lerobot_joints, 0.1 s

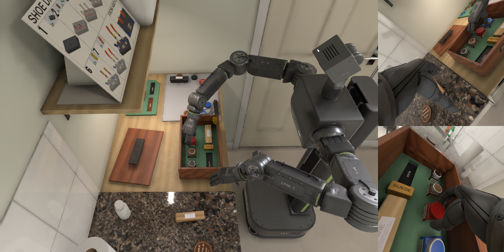R joints 92 24 -105 74 112 -40 -27, 605 -14 57, 1 4 -100, 41 91 4, 46, tips 12 10 104, 20 68 105, 6 68 105, -8 33 55, -18 33 50. L joints -15 118 17 124 91 -43 36, 469 285 190, 0 0 -100, -97 25 0, 81, tips 13 10 103, 18 -89 104, 3 -90 105, -11 -90 102, -24 -88 86. Torso joints 732. Base. Camera 576 732 1088, 3 -63 -78, -100 -1 -3
{"right_j1.pos": 91.7, "right_j2.pos": 24.2, "right_j3.pos": -104.6, "right_j4.pos": 73.8, "right_j5.pos": 112.4, "right_j6.pos": -40.3, "right_j7.pos": -26.5, "right_grip.pos": 57, "right_thumb_x.pos": 12.0, "right_thumb_y.pos": 9.6, "right_thumb_z.pos": 104.4, "right_index_x.pos": 20.3, "right_index_y.pos": 68.3, "right_index_z.pos": 105.1, "right_middle_x.pos": 5.5, "right_middle_y.pos": 68.3, "right_middle_z.pos": 105.2, "right_ring_x.pos": -7.9, "right_ring_y.pos": 33.5, "right_ring_z.pos": 55.2, "right_little_x.pos": -17.6, "right_little_y.pos": 33.1, "right_little_z.pos": 49.6, "left_j1.pos": -15.2, "left_j2.pos": 117.5, "left_j3.pos": 17.4, "left_j4.pos": 123.9, "left_j5.pos": 91.5, "left_j6.pos": -43.5, "left_j7.pos": 35.6, "left_grip.pos": 100, "left_thumb_x.pos": 12.7, "left_thumb_y.pos": 10.3, "left_thumb_z.pos": 103.3, "left_index_x.pos": 17.8, "left_index_y.pos": -89.0, "left_index_z.pos": 104.3, "left_middle_x.pos": 3.4, "left_middle_y.pos": -89.5, "left_middle_z.pos": 105.3, "left_ring_x.pos": -10.6, "left_ring_y.pos": -90.1, "left_ring_z.pos": 102.1, "left_little_x.pos": -23.7, "left_little_y.pos": -87.9, "left_little_z.pos": 85.8, "t1.pos": 731.7, "forward.pos": 0.0, "left.pos": 0.0, "turn_left.pos": 0.0}

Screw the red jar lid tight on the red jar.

{"right_j1.pos": 85.3, "right_j2.pos": 19.3, "right_j3.pos": -93.7, "right_j4.pos": 58.9, "right_j5.pos": 122.8, "right_j6.pos": -58.5, "right_j7.pos": -59.3, "right_grip.pos": 58, "right_thumb_x.pos": 12.1, "right_thumb_y.pos": 10.0, "right_thumb_z.pos": 104.4, "right_index_x.pos": 20.4, "right_index_y.pos": 68.1, "right_index_z.pos": 105.1, "right_middle_x.pos": 5.5, "right_middle_y.pos": 68.0, "right_middle_z.pos": 105.1, "right_ring_x.pos": -8.0, "right_ring_y.pos": 33.5, "right_ring_z.pos": 55.3, "right_little_x.pos": -17.9, "right_little_y.pos": 33.6, "right_little_z.pos": 49.2, "left_j1.pos": -15.0, "left_j2.pos": 117.5, "left_j3.pos": 17.4, "left_j4.pos": 123.8, "left_j5.pos": 91.7, "left_j6.pos": -43.6, "left_j7.pos": 35.5, "left_grip.pos": 100, "left_thumb_x.pos": 12.6, "left_thumb_y.pos": 10.3, "left_thumb_z.pos": 103.3, "left_index_x.pos": 17.8, "left_index_y.pos": -89.0, "left_index_z.pos": 104.3, "left_middle_x.pos": 3.4, "left_middle_y.pos": -89.5, "left_middle_z.pos": 105.3, "left_ring_x.pos": -10.6, "left_ring_y.pos": -90.1, "left_ring_z.pos": 102.1, "left_little_x.pos": -23.7, "left_little_y.pos": -87.9, "left_little_z.pos": 85.8, "t1.pos": 730.9, "forward.pos": 0.0, "left.pos": 0.0, "turn_left.pos": 0.0}
